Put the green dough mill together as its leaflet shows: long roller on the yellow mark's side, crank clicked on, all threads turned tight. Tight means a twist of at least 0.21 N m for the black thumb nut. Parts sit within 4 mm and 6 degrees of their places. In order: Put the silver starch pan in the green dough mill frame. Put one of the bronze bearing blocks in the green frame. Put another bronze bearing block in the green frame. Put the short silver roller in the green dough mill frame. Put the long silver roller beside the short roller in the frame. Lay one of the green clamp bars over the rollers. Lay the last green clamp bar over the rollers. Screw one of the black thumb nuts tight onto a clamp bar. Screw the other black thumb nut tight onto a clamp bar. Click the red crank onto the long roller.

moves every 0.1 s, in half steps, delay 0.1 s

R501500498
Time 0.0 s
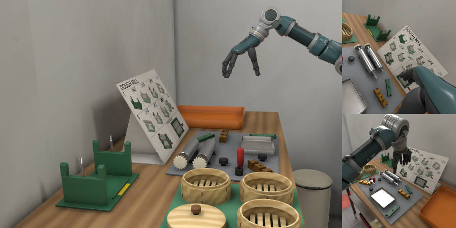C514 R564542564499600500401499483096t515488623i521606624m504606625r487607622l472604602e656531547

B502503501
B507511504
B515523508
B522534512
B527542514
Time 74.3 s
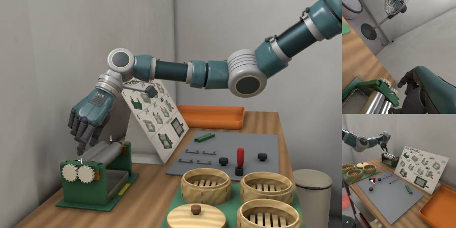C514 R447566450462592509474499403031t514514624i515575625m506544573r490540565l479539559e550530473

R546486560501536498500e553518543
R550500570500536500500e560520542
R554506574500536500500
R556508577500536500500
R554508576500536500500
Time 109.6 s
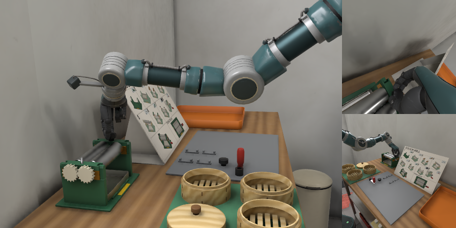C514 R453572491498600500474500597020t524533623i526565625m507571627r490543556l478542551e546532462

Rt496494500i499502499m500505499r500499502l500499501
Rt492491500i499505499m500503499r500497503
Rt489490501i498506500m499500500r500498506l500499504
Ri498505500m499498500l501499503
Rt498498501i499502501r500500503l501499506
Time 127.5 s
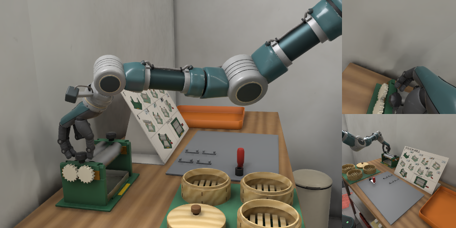C514 R440572448500600499411500545039t506516624i523570625m506570625r490541560l479540554e544531457

R467496511499484502500t508509500
R481496529500484500500t504509499
R500496535500484500500t500507499
R519496532501484503500t496505499
R533500525502484501500t493501500
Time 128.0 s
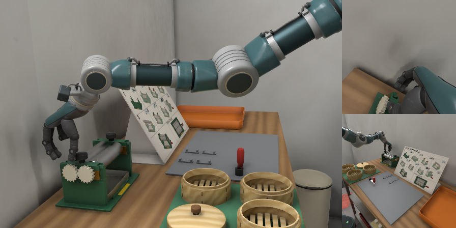C514 R432572449500600499405500531031t523525624i523570625m506570625r490541560l479540554e539526456

R542502510500484500500t491495501
R542504490501484498500t491489502
R533504469501484498500t495485503
R518502455500484500500t499486502
R497500453498484499500t503491501
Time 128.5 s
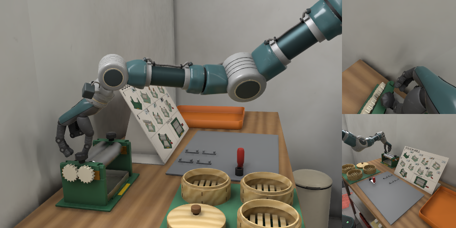C514 R440572452500600500402500518029t510526623i523570625m506570625r490541560l479540554e546531464

R480500461498484499500t507496501
R469498477499484502500t509502501
R467496496499484502500t507508500
R471498516500484500500t504511499
R485498528500484500500t500512499
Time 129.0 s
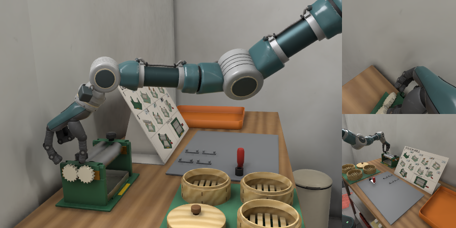C514 R435572443500600499400500503043t518512625i523570625m506570625r490541560l479540554e541528458

R503496537501484503500t496510499
R523498537502484501500t493505499
R538502523500484500500t491499500
R544502504500484500500t492492501
R544504480501484498500t495488502
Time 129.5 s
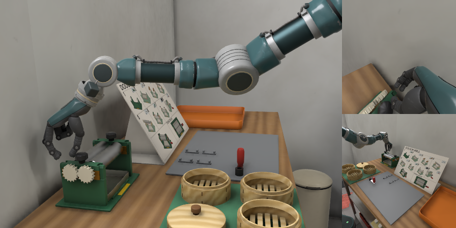C514 R435572450499600499401499489020t517535621i523570625m506570625r490541560l479540554e542526463

R532502462501484498500t499486503
R512500453500482500500t503489502
R494500454498482499500t507494502
R476500465498484499500t509501501
R467498481499486502500t509507500
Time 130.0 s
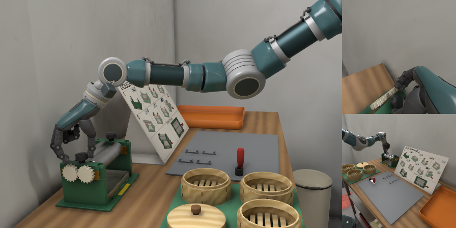C514 R440572444500600500403500474043t509512624i523570625m506570625r490541560l479540554e545529464

R467498501499484502500t505513499
R475498522500484500500t500514499
R492496534500484500500t496511499
R512498536499484502500t493505499
R532498532499484502500t492500500
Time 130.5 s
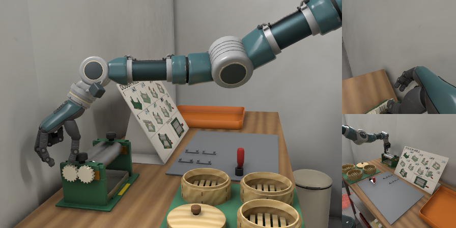C514 R432572443500600499408500461028t522527624i523570625m506570625r490541560l479540554e536520457

R546502520502484501500t493494501
R556504503501484498500t496488502
R554504491501486498500t500485503
R534500487t504488502
R513498495500498500500t503496501r500500501l500500501
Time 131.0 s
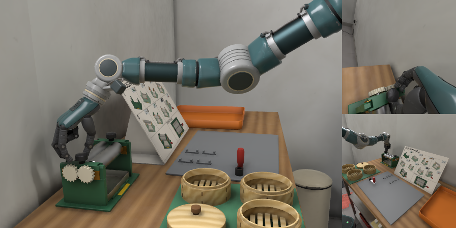C514 R442573449500600500414500449031t511525623i523570625m506570625r490541560l479540554e544527467

Rt502501500r500500502l500500502
Rr499500503l500500503
Rt501502500l500500502
Ri500501500r500500502l500500502
R507496499r500500502
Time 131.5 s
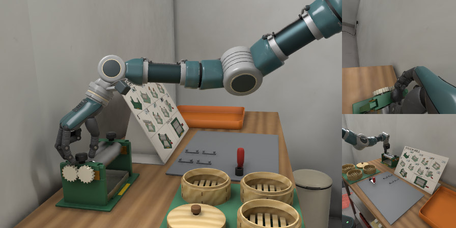C514 R443573448500600500415500448033t514522624i523570625m506570625r490541563l478540557e545527467

hold
Rl500499501
Rr500499501
hold
Rr500499501l501500501
R497496481500498500500
R489496460500494500500
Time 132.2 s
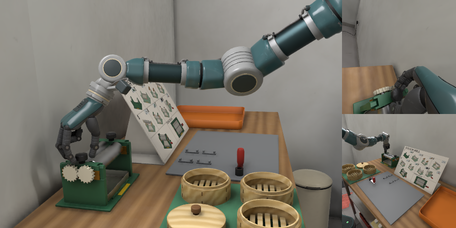C514 R444573448500600500415500448033t515523624i523571625m506570625r490540566l478539559e545528467

R482496457500494500500
R473496466499494502500
R467496485499494502500t500509499
R464498506502494501500t496511499
R473498525502494501500t493511499
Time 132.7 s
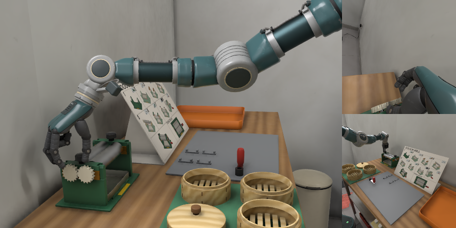C514 R438572440500600499418499443039t521517625i523571625m506570625r490540566l479539560e538522459

R492500538502494501500t491504499
R515500540501494503500t494500499
R534498532499494502500t496496500
R543498512500494500500t499494501
R542496490500494500500t501494501
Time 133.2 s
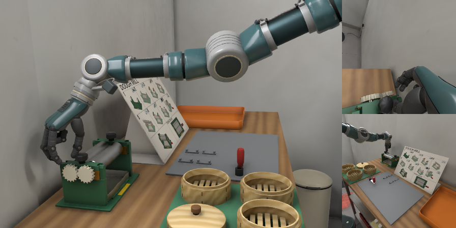C514 R436573448499600499421499439026t511529623i523571625m506570625r490540566l479539560e536518460

R533498471500494500500t503495501
R520498461500494500500t506497501
R500498456500494500500t508501501
R482498461498494499500t508505500
R468498479t505510500
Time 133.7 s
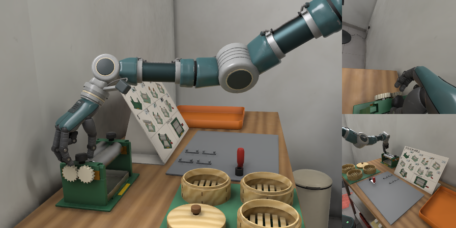C514 R442573443499600500424500435042t512514625i523571625m506570625r490540566l479539560e541525463

R462498496499496502500t500513499
R472496514501494503500t495513499
R488496527502494501500t493507499
R502496529502496501500t494501499e458410471
R514496524500496500500t495497500e486462496
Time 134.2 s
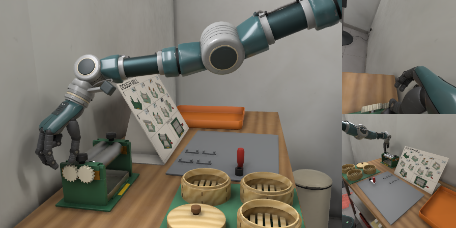C514 R434573442500600499427499431025t518530624i523571625m506570625r490540566l479539560e530510453

R522494519500496500500t497494501e520536529
R531498518502496501500t498493501e535568544
R543498512501496503500t500493501e547572552
R555498505499496502500t501494501
R542498499498496499500t503496501
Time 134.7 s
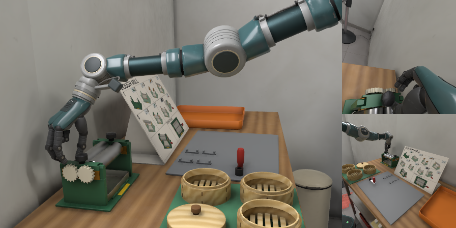C514 R438573448499600500430499429031t512525624i523571625m506570625r490540566l479539560e535516461

R517496497t502499500
R502496495t502501500
hold
R503496497
R503496479
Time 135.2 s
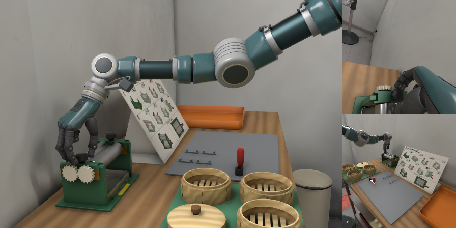C514 R443573448500600499431499428033t515522624i523571625m506570625r490540566l479539560e540522465

R501496459
R491498452
R478496460
R468494479t499508499
R461496498t495511498
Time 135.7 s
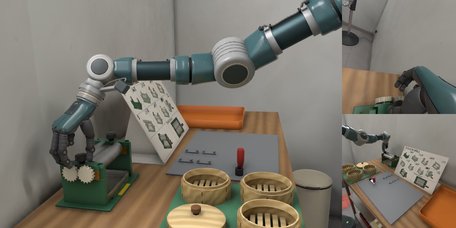C514 R441573440500600499431500428041t519515625i523571625m506570625r490540566l479539560e537521460

R469496517t491512498
R492498523t489505499e462414468
Rt493500500
Rt496497501
Rt498495501
